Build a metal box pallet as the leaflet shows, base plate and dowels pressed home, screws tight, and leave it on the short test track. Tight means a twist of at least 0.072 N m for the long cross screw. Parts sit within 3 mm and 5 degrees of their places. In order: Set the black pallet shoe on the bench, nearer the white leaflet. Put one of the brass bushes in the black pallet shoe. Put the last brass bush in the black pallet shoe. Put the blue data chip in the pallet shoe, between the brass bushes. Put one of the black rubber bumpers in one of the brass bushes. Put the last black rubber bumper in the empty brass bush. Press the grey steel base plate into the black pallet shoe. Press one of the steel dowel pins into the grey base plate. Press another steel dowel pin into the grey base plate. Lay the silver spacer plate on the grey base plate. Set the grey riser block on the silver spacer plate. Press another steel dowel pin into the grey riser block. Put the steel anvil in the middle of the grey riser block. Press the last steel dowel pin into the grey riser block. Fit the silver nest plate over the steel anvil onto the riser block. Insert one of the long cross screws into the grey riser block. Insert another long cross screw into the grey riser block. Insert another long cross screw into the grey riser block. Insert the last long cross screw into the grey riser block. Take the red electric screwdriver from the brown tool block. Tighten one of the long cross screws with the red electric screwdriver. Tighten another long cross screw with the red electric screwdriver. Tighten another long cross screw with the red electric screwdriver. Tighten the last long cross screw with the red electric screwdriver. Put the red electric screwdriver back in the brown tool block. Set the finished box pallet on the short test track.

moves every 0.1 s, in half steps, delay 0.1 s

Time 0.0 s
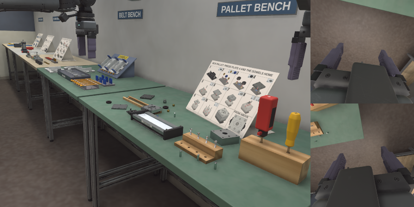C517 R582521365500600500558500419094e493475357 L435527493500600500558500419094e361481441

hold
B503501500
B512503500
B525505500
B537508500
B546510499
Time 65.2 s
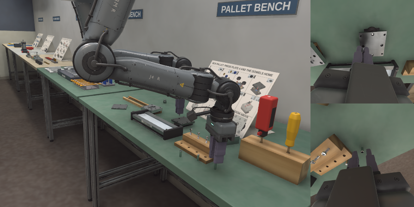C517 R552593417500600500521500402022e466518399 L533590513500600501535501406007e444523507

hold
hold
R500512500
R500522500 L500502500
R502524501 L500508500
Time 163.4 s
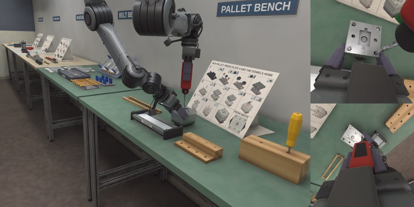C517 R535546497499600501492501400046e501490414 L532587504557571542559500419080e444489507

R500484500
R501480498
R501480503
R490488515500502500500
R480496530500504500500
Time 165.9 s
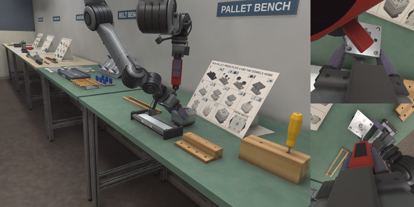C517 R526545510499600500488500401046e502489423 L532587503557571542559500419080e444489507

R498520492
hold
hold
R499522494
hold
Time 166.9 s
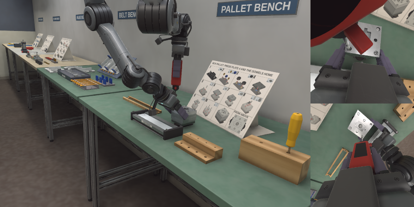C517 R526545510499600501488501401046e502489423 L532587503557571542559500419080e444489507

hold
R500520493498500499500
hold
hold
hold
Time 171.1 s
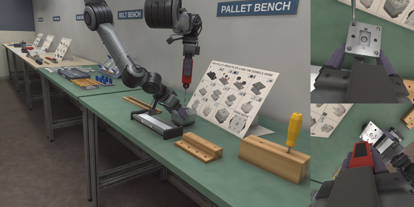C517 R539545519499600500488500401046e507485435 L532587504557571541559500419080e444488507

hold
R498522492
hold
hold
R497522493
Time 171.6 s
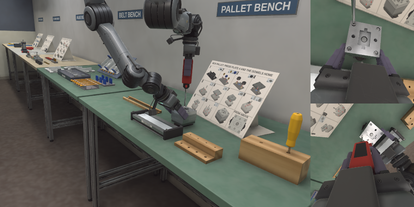C517 R539545519499600501488501401046e506486435 L532587504557571541559500419080e444489507

hold
R498522492
hold
hold
R498522492
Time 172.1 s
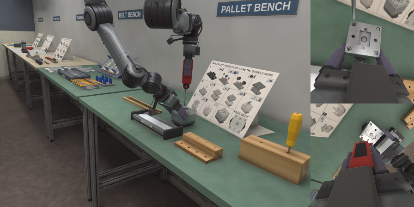C517 R539545519499600501488500401046e506486435 L532587504557571542559500419080e444489507

hold
hold
R498522492
hold
R498522492
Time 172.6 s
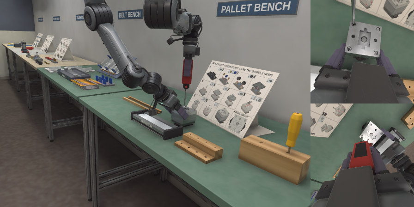C517 R539545519499600501488501401046e506486435 L532587504557571542559500419080e444489507

hold
hold
hold
hold
hold
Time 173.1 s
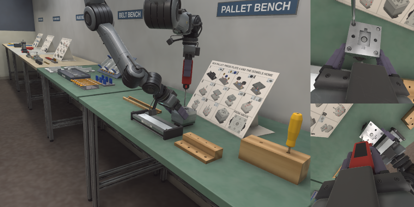C517 R539546519499600501488501401046e506486435 L532587504557571542559500419080e444489507

hold
hold
hold
hold
hold
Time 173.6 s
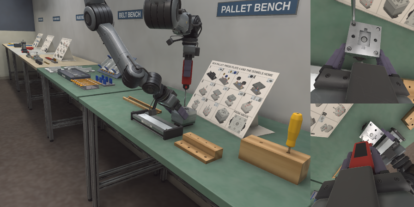C517 R539546519500600501488501401046e506486435 L532587504557571542559500419080e444489507

hold
hold
hold
hold
hold
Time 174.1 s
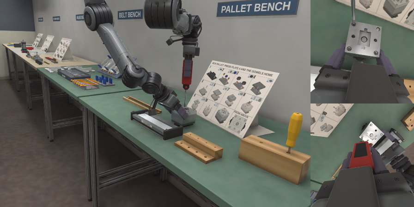C517 R539546519500600500490500400046e507485435 L532587504557571541558500419080e444489508

hold
hold
hold
R499508494
R499502497500506500500
R501500498500500500500
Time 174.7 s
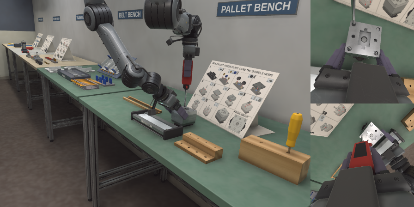C517 R539546519500600501491501400046e507486434 L532587504558571541557500418080e444489508

R500498500499494502500 L501500498500496500514
R500492500500494500500
R500484500500496500500
R501480498
R503480499
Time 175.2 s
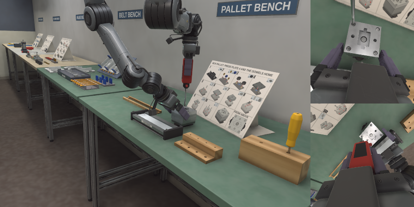C517 R539544518500600501495501400046e507486434 L532587503557571541558500419094e444489507

R508478488500504500500
R517476475500508500500 L498498499e502500508
R531488446500514500500 L492486494
R546498425500520500500 L487472491
R553502411499522502500 L483466486
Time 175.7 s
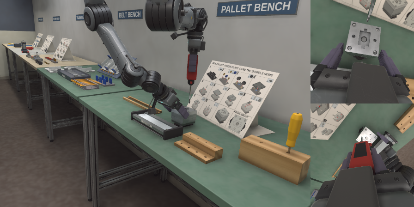C517 R544539510500600501487501401046e508487429 L531585503557571542559500419094e443489509

R556502410500524500500 L485464490
R556504410498524499500 L494470498499500502500
R556504407498524499500e485506454 L502476501496500507500
R557502408500526500500 L510486507491500513500
R557502408500526500500 L512498511485500519500
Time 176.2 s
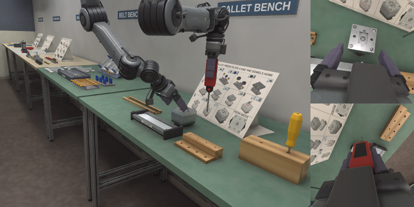C517 R560540484500600501464501407046e505490414 L529577501554574539559500419094e437489515

R556502410498524499500 L512500511482498524500
R556502410498524499500 L514500512481498528500
R557502408500524500500 L515500510479500527500
R557502408500524500500 L515500510479500527500
R556502410500524500500 L512500511479500527500
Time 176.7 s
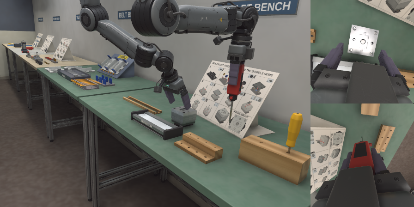C517 R576541458500600501443501418046e502490407 L532577504534591525559500419094e437489519

R556502410498524499500 L514498512479500527500
R553500415498524499500 L511498512479500527500
R550500423498522499500 L512498511480500525500
R539500439500516500500 L512500508483500525500
R526500457500512500500 L508502506484500523500
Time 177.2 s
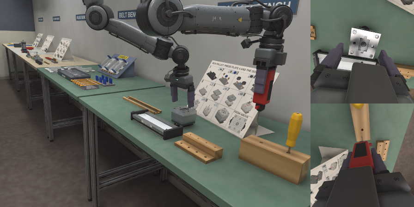C517 R589542437500600501427500431046e504490407 L535576507512599509559500419094e445488512

R513498480 L505510503490500515500
L505516503496500507500
L501512503
L502504501
hold
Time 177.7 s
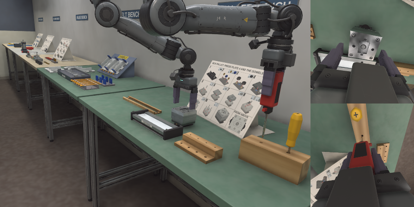C517 R592542431500600501424500435046e506490407 L537579508500600500559500419094e455486509

hold
R500510500
R497520501
R497514501 Le502500511
hold
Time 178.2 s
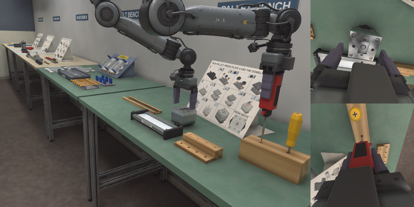C517 R592545431500600501424500435046e505490408 L537579508500600500559500419094e455486509

R502500501 Le504498515
R500516500 L502502497497502501500
R500536500 L504508498
R501550498 L505520496500502500500
R501556498 L501534498
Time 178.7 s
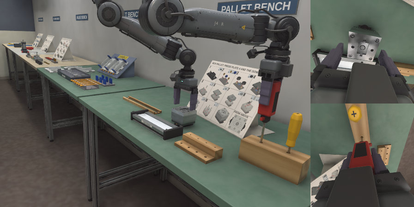C517 R592551431500600501424500435046e505490409 L537580508500600500558500419094e456485512

R499552502 L500536500
R500542500 L500532500
R500522500 L501520498
hold
L500500500
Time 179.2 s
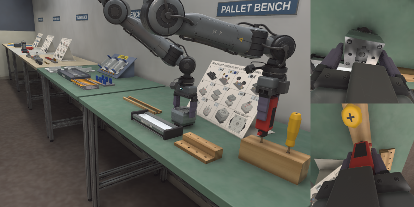C517 R592562431500600500424500435046e506490413 L537588507500600500558500418094e463482511

R500500500500500500518 L499500502500500500460
L500500500500500500460
L500500500500500500460
L500500500500500500460
L500500500500500500460
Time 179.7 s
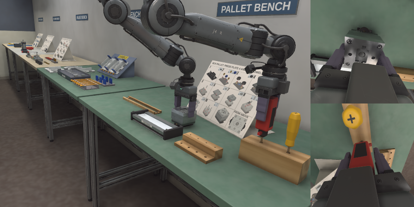C517 R592562431500600500424500435064e506490413 L537588508500600500558500418080e463482511

L500500500500500500490
L500500500500500500490
L500500500500500500490
hold
hold
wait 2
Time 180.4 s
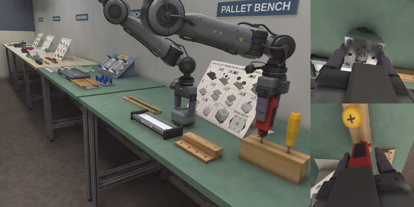C517 R592562431500600500424500435064e506490413 L537588508500600500558500418080e463482511

hold
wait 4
R500482500 L500476500
R500462500 L498454499500498500500
R500444500 L498444496501490498500
R504428501 L491440496501480498500
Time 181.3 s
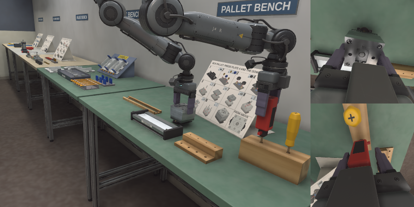C517 R591557431500600500424500435064e505490411 L536583507499600500559500419080e459484511

R503426499 L485456494500472500500
R500432500 L482476495500466500500
R502446501 L480488494498462499500
R502464501 L478488493498462499500
R502482501 L475490495500462500500
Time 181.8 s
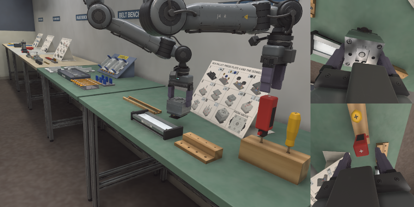C517 R592539431500600500424500435064e506490406 L530576505500600499581500441080e447488508

L476490493501462498500
L476490493500464500500
L474490492500464500500
L476490493500462500500
L474490492500462500500
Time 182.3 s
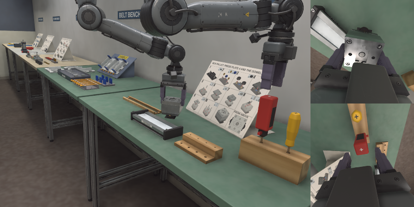C517 R592537431500600500424500435064e507490405 L523575503500600500597500474080e439489504

L474490492500462500500
L474490492500464500500e476502493
L475490495500464500500e476502493
L475490495500462500500e476502489
L474492492500462500500e476500489
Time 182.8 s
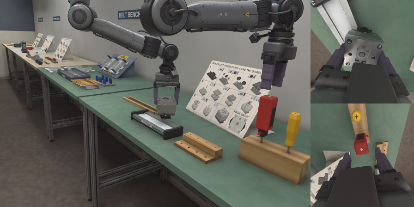C517 R592537431500600500424500435064e507490405 L515575501500600500599500511080e431490500

L474490492500462500500e476500489
L473490494500464500500e477500487
L473490494500464500500e478498485
L476492493500464500500e483498486
L482494495500468500500e486498488
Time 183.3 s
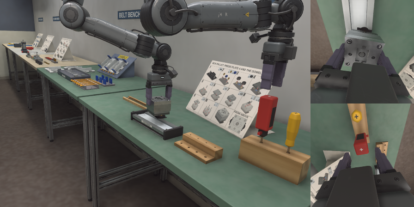C517 R592537431500600500424500435064e507490405 L507574499500600500589500546080e425490496

L488504497500480500500e492498490
L492510497500490500500e498498489
L497504498500496500500e499500494
Le499500502
hold
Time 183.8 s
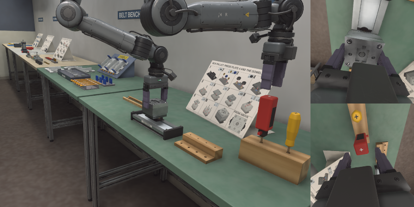C517 R592537431500600500424500435064e507490405 L505577498500600500581500558080e423489492

hold
hold
L503496502
L505500503
L505504503
L503508502
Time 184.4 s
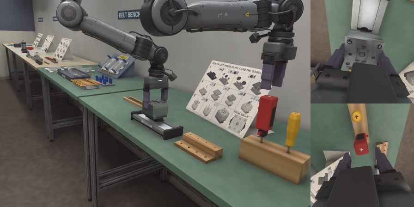C517 R592537431500600500424500435064e507490405 L505578498500600500582500558080e424489492

L502510501
L500516500500500500514
L502508501
hold
hold
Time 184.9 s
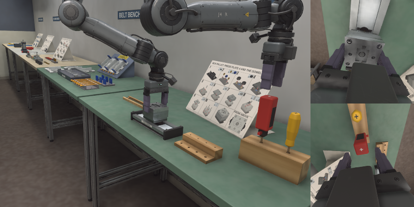C517 R592537431500600500424500435064e507490405 L505582498500600500581500558080e426489491

hold
hold
hold
hold
L497484501
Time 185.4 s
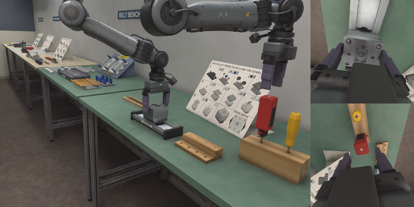C517 R592537431500600500424500435064e507490405 L505582499500600500581500558094e426489491

L499464502
L499448502e479504524
L501442498e479504531
L500450500
L500464500
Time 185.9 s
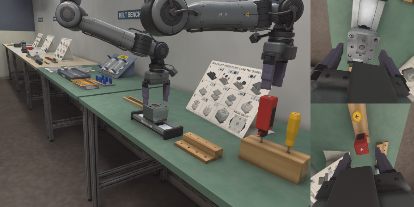C517 R592537431500600500424500435064e507490405 L505571499500600500581500558094e422490495

L500482500
hold
L500500500
hold
hold
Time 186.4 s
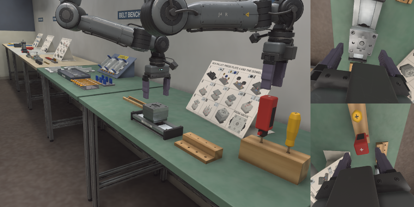C517 R592537431500600500424500435064e507490405 L505566499500600500581500558094e421490498

hold
hold
hold
hold
hold
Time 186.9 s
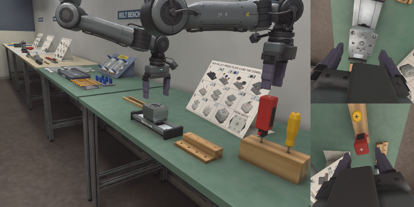C517 R592537431500600500424500435064e507490405 L505566499500600500581500558094e421490498

done
